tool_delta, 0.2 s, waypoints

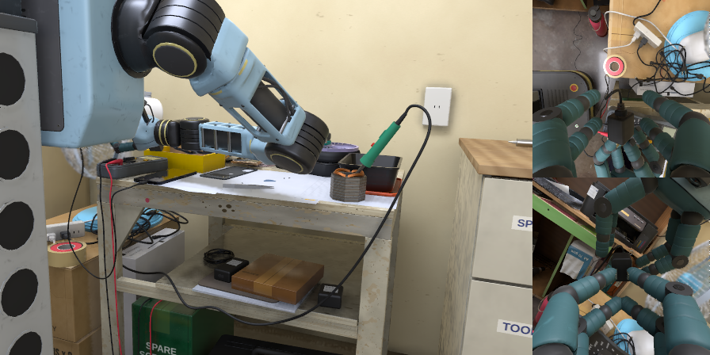R -366 116 1084, -96 3 27, 21 -57 79, 7, tips 19 -11 129, 19 13 130, -19 5 127, -19 -5 127. L -417 89 1088, -18 98 8, 28 -2 96, 45, tips 18 31 131, 19 -31 131, -19 -31 131, -19 31 131. Base. Camera 841, 1 19 98, 100 -3 0

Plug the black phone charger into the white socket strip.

R501492500498502550493t500521489i500464475m500473481r500526482 L500500500500500500499t500500500i500500500m500500500r500500500 B500500500
